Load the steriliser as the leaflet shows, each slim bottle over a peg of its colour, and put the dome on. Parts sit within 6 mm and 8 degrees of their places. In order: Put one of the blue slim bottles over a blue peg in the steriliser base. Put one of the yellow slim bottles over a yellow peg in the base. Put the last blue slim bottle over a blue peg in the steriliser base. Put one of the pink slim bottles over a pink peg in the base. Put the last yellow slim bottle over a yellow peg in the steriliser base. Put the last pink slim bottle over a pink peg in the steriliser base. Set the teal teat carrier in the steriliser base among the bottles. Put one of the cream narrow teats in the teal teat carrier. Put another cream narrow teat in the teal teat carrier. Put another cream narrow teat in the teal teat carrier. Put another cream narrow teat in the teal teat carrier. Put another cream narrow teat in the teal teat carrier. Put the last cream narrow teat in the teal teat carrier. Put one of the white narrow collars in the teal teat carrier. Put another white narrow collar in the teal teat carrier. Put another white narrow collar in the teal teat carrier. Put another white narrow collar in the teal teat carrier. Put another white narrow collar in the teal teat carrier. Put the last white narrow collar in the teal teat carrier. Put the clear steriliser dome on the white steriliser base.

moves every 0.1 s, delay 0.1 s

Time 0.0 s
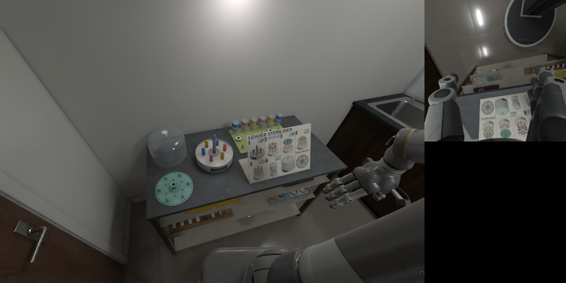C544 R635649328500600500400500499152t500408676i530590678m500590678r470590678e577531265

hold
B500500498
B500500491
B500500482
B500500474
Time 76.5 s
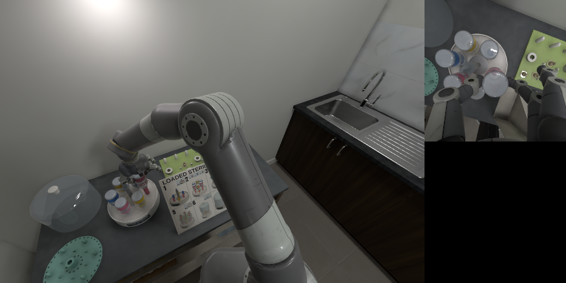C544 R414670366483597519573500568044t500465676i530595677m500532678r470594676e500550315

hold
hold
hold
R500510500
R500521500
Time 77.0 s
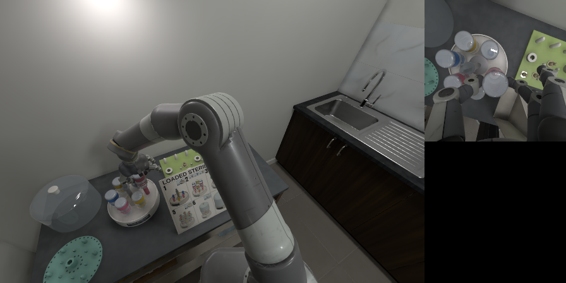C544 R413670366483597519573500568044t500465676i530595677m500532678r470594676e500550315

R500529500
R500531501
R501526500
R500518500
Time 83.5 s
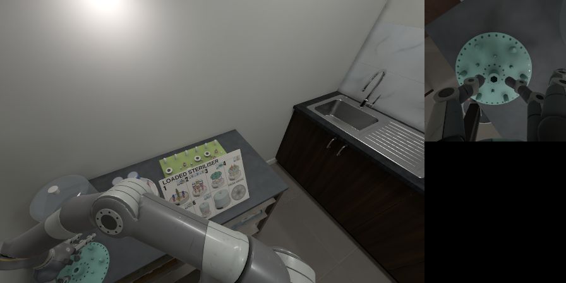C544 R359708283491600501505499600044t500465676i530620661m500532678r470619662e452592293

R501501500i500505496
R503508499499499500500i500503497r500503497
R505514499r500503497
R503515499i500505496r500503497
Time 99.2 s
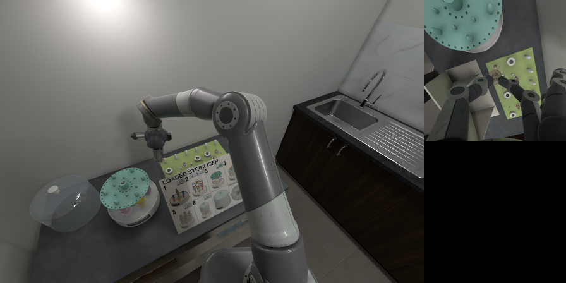C544 R434659386491600499492500600008t500484676i530619662m500515678r470616664e515558331

R453496475500503501500e471507493
R453496475501503501500e470508492
R454496475501503500500e469511492
R454496474500503500500
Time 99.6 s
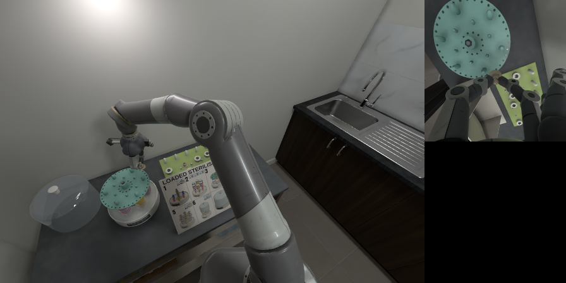C544 R413658375491600500497500600008t500484676i530619662m500515678r470616664e501561328

R454499475500503501500
R455504476500503501500
R462511480
R473519486500501500500
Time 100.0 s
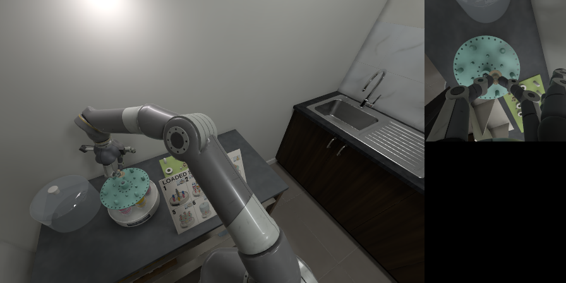C544 R392657364491600500502500600008t500484676i530619662m500515678r470616664e486568323

R485518492500501501500
R493512496501501501500
R497506498
R499503499
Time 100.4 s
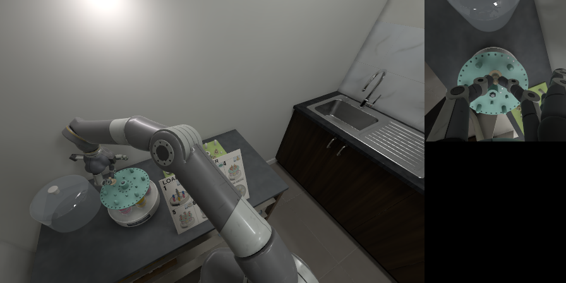C544 R384665359491600501504500600008t500484676i530619662m500515678r470616664e479574321

hold
R500500500
hold
R500500500
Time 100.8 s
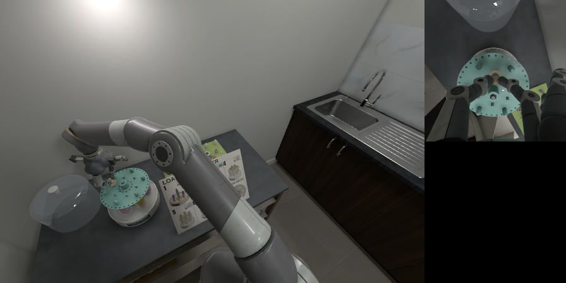C544 R383665359491600501504499600008t500484676i530619662m500515678r470616664e478575321

hold
hold
hold
R501499500
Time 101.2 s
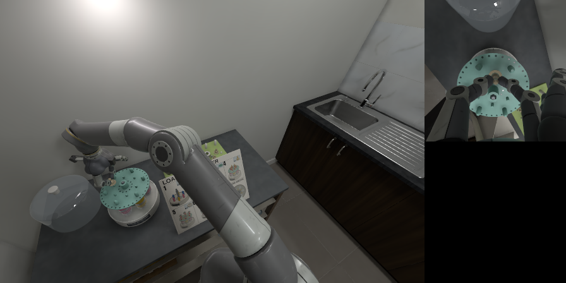C544 R383666359491600501504499600008t500484676i530619662m500515678r470616664e478575322

hold
hold
hold
R500506499
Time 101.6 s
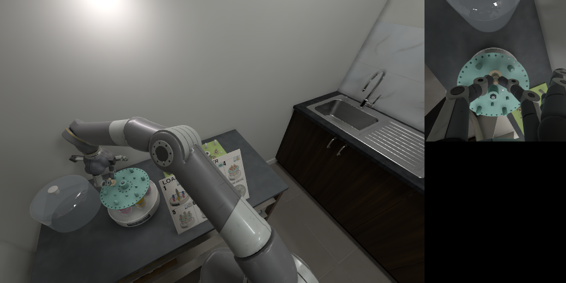C544 R383665359491600501504499600008t500484676i530619662m500515678r470616664e479575322

R501512499
R501513499
R500509500
R500505500
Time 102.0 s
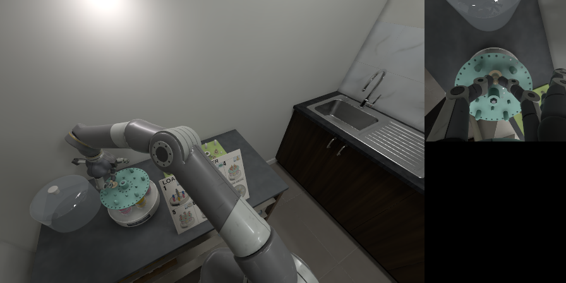C544 R383670359491600501504500600008t500484676i530619662m500515678r470616664e478576322

R501503500
R501502500
R500501500
hold
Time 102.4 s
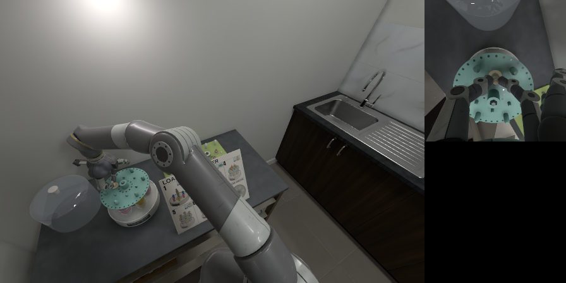C544 R383671359491600501504499600008t500484676i530619662m500515678r470616664e478576322

hold
hold
Rt500501499m500498499
Rt500499500m500499500
Rt500498500m500502500
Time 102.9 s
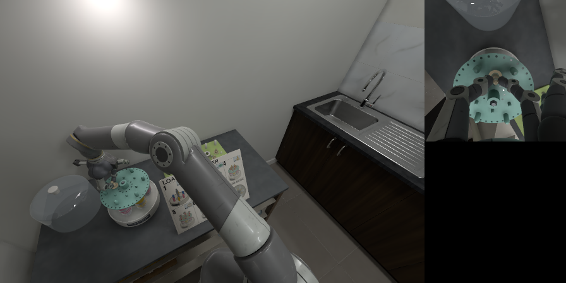C544 R383671359491600501504499600009t500484676i530619662m500516678r470616664e478577322

Rt500497500m500503500
Rt500496500m500504500
Rt500494500i500502499m500504500r500502498
Rt500496500i500503497r500505496
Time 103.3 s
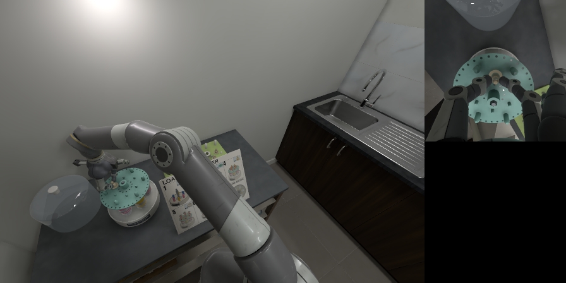C544 R383671359491600501504499600015t500481676i530619662m500519678r470616664e478577322

Ri500504496r500507495
Ri500505496r500506495
Rr500504497
R501496500r500502498
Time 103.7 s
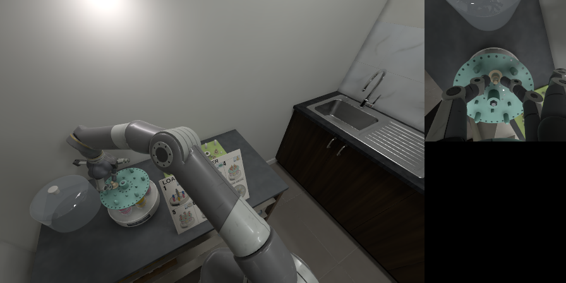C544 R383671359491600501504499600020t500478676i530620661m500521678r470623659e478577322

R501489500i500505496
R506481504500501500500
R515475511500503500500i500502498r500501499
R527478519500505501500e525482509
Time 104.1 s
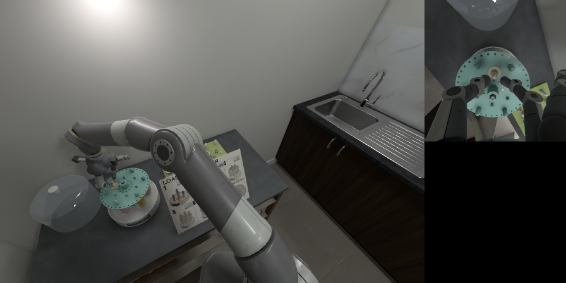C544 R385665360491600501505499600020t500478676i530624657m500521678r470624657e480574322

R538489526499507502500e532482513
R543501531499507502500e533485513
R543509531500507501500e531489513
R542513530500508501500
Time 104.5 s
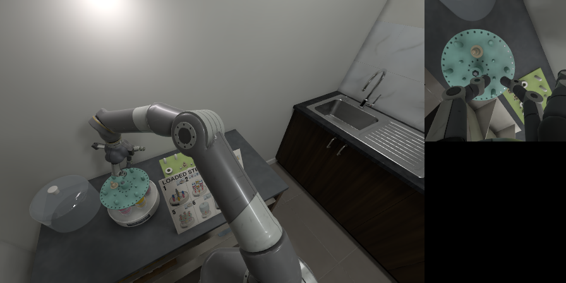C544 R402662372488599502515500599020t500478676i530624657m500521678r470624657e492566326

R542515531500508502500
R542516531500508502500
R542517530500508501500
R542517529501507501500
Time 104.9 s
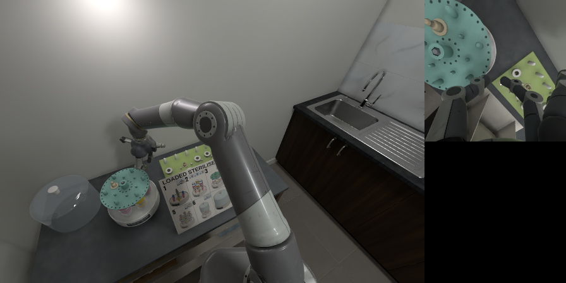C544 R421669386486599504528500596020t500478676i530624657m500521678r470624657e505563332

R541516530501507501500
R542516530501508502500
R542517530501508502500e525505512
R542517530501507501500e524508512
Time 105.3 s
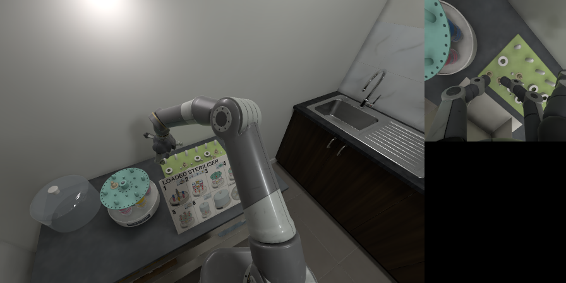C544 R440677399484599507539500592020t500478676i530624657m500521678r470624657e515564336

R541516530501507501500
R541516529501507501500
R542517530501508502500
R542517530501508502500
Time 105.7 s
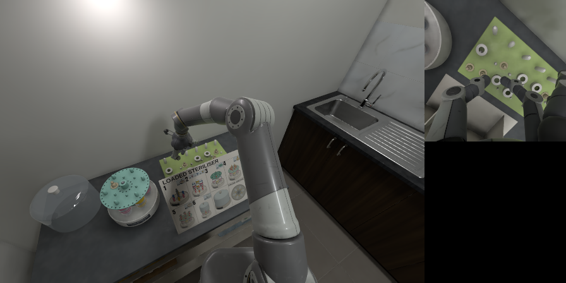C544 R458684413483598509549500587020t500478676i530624657m500521678r470624657e525567341

R542516530501507501500
R541516530501507501500
R541517530501508501500
R542517530501508501500e521518510
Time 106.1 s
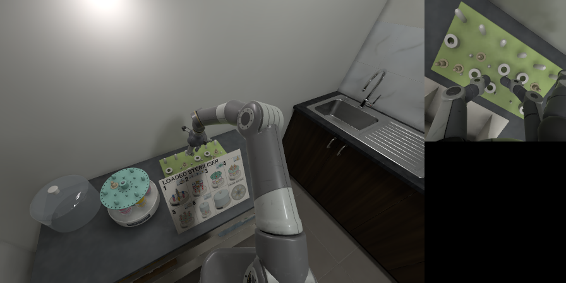C544 R477692426483598512558500581020t500478676i530624657m500521678r470624657e534573345

R542516530502508502500
R541516530502508502500
R541517529502507501500
R537516526502506501500
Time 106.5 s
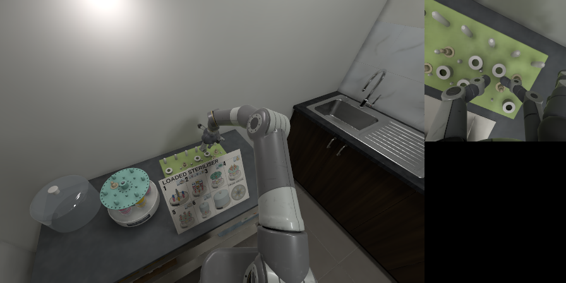C544 R495699440482597516568501573020t500478676i530624657m500521678r470624657e543582350

R530513521501506501500
R521509515501504500500
R512505509501502500500
R506502505
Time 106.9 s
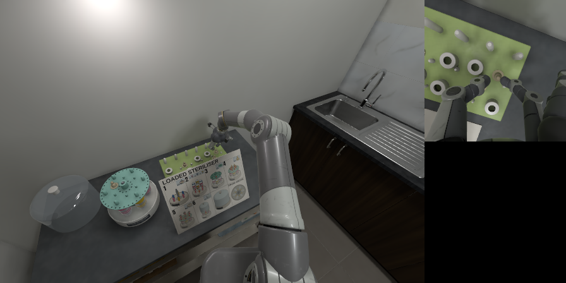C544 R507705448482597518573501569020t500478676i530624657m500521678r470624657e547591352

R503501502
R501501501
hold
hold
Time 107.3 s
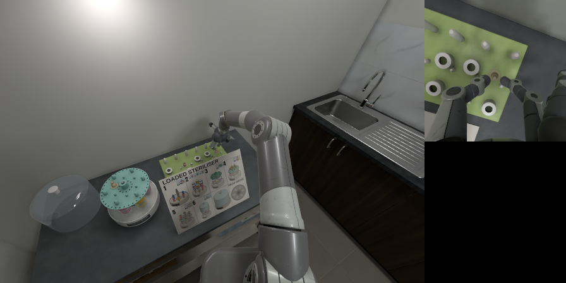C544 R509705449482597519573500568020t500478676i530624657m500521678r470624657e548592353

R500499500500501500500
hold
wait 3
R499501499
hold
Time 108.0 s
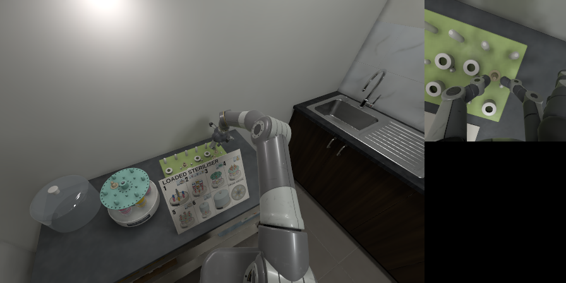C544 R509705449482597519574500567020t500478676i530624657m500521678r470624657e548592353

hold
hold
R500507500t500497500m500502500
R500515500501500499500
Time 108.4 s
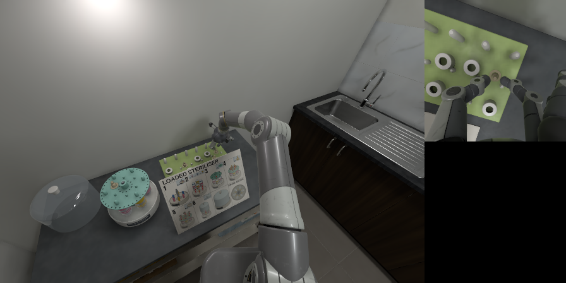C544 R508706449482597519574500567020t500477676i530624657m500521678r470624657e548592353

R500516500
R500512500
R501508500
R500505500
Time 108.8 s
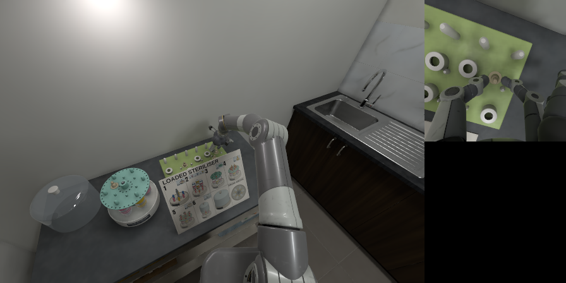C544 R508712449483597520574499568025t500475676i530624657m500523678r470624657e547595354

R500502500
R500501500
hold
hold
hold
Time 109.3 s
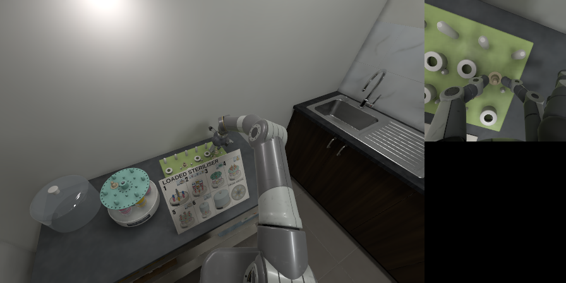C544 R508713449483597520574499567025t500475676i530624657m500523678r470624657e547596354

Rt500506500m500494500
hold
Rt500506500m500494500
Rt500506499m500494499
Rt500506500m500494500
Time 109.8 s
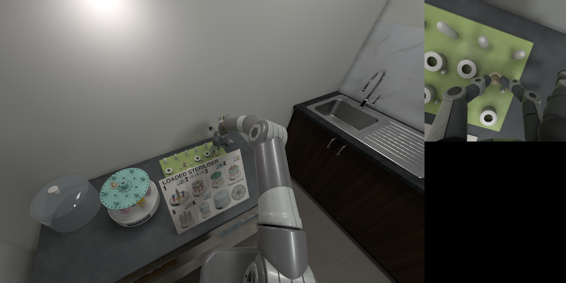C544 R508713449483597520574499567015t500480676i530624657m500518679r470624657e547596354

Rt500506500m500494500
Rt500501499m500498499
Rt500501499i500496503m500497498r500496503
R500497500i500495504r500494505
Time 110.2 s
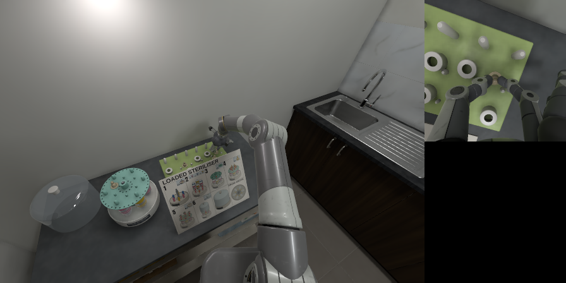C544 R508713449483597520574499567009t500483677i530624657m500515679r470624657e547596354

R500489500i500494505r500494505
R494480496t500502499i500495504r500496504e503486496
R486473490r500497503e499477493
R476473483500501500500
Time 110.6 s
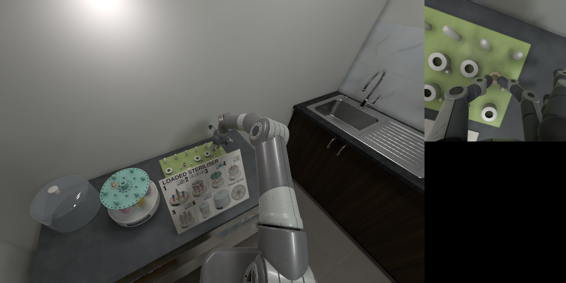C544 R507709448483596520574499567009t500482676i530618662m500515678r470619662e547593353

R466477477499502500500i500498501r500499500
R461481473499503500500
R460482473
R460482473500502500500r500499501
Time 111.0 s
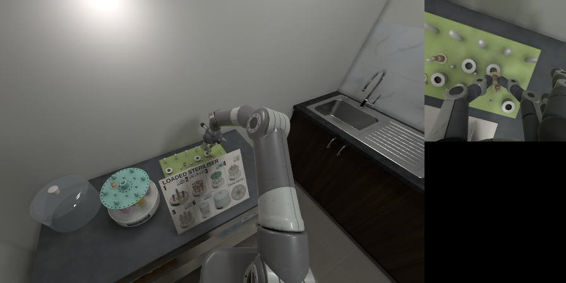C544 R494698439483597520576499565009t500483676i530615664m500515678r470616664e541580349

R461483473500503500500
R460483473499503500500e479481487
R460483473499502500500e480483487
R461483473500502500500e478483486
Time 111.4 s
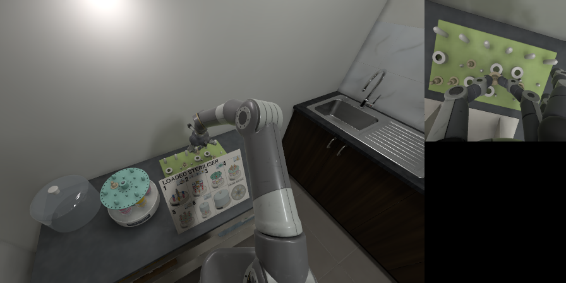C544 R476690427484596521579499562009t500483676i530615664m500515678r470616664e531569343

R460482473500502500500
R460483473499502500500
R461483473499502500500
R461483473500503500500
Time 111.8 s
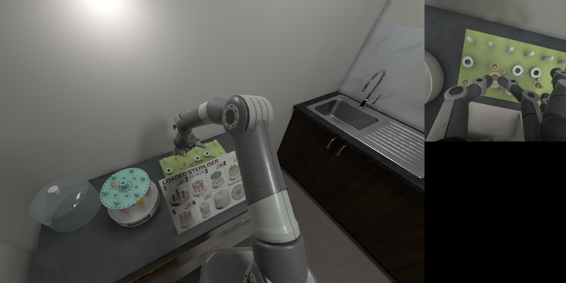C544 R458682415485597521581500559009t500483676i530615664m500515678r470615665e521562336

R460482473500503500500
R460483473499502500500
R461483474500502500500
R461483473500502500500e481494486
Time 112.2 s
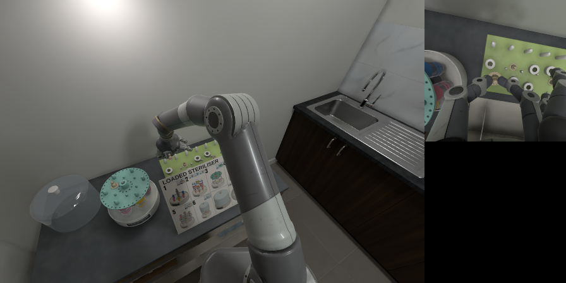C544 R440675403486597522583500556009t500483676i530615664m500515678r470615665e510557328

R460482473500502500500e481496487
R461482474500503500500e480498486
R460483473
R460484473500502500500
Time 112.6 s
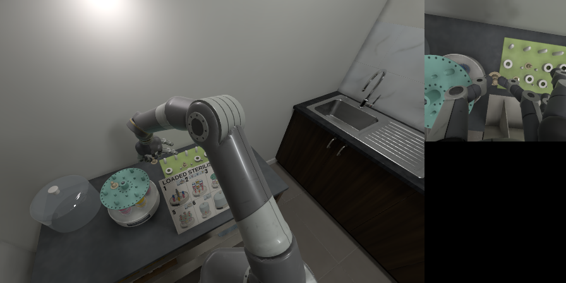C544 R422667391487597522585500552009t500483676i530615664m500515678r470615665e501555322

R461485473500503500500
R460490473500503500500
R460499472500502500500
R466507476500502500500
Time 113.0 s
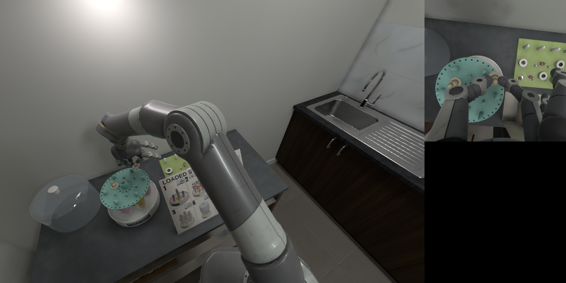C544 R404660379488597523587500549009t500483676i530615664m500515678r470615665e490556315

R475512483
R485511490500501501500
R492507495
R496503497
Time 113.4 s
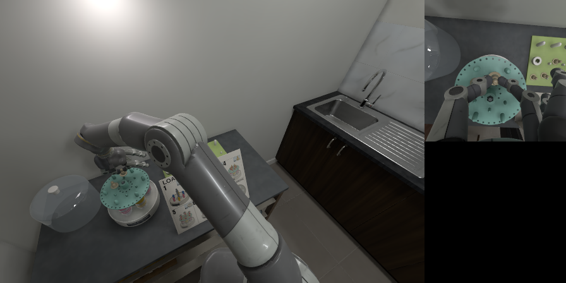C544 R392665371489597523589500546009t500483676i530615664m500515678r470615665e482561313

R498502498
hold
hold
R501500500
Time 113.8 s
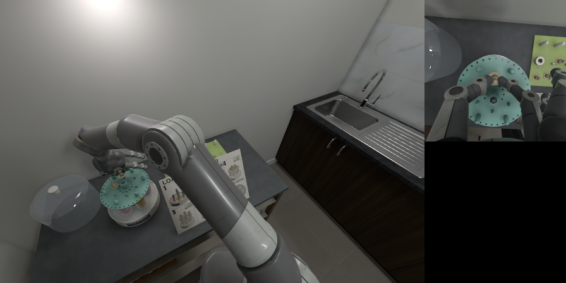C544 R391666370488597523589500546009t500483676i530615664m500515678r470615665e481562312

hold
hold
R500506500
R500512500
R500512500
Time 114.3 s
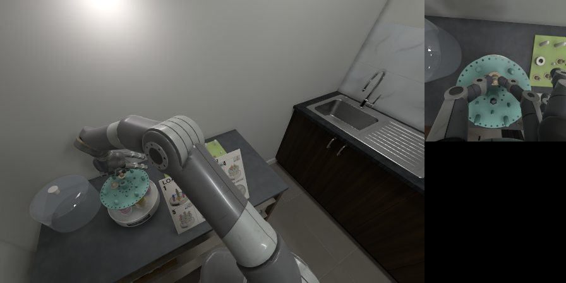C544 R391668370488597523589500546009t500483676i530615664m500515678r470615665e481562313

R500509500
R501505500
R501503500
hold
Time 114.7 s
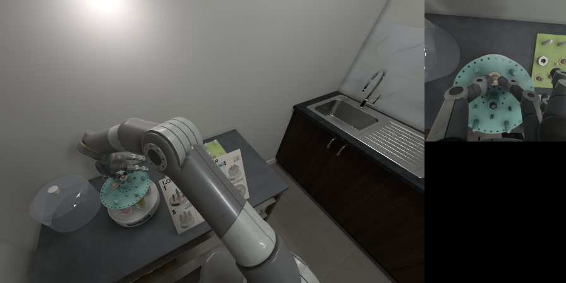C544 R391671370488597523589500546009t500483676i530615664m500515678r470615665e480564313

R500501500
hold
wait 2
Rt500501500m500498500
Rt500499500m500499500
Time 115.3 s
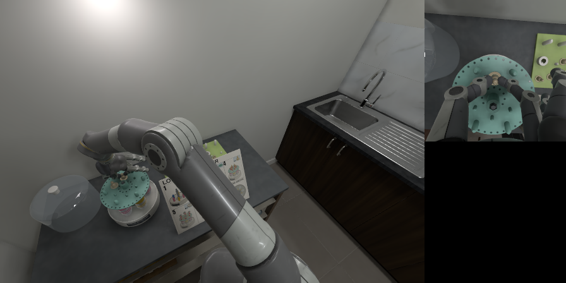C544 R391672370488597523589500546009t500482676i530615664m500515678r470615665e480564313

Rt500498500m500502500
Rt500497500m500503500
Rt500496500m500505500
Ri500502499m500505500r500502499
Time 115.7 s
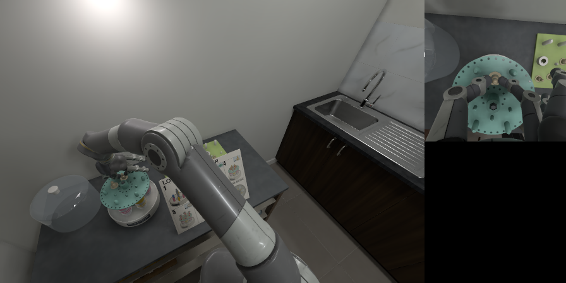C544 R391672370488597523589500546013t500480676i530615664m500517678r470615665e480564313

Ri500505496r500505496
Ri500507495r500506495
Ri500506495r500505495
Ri500505496r500505496
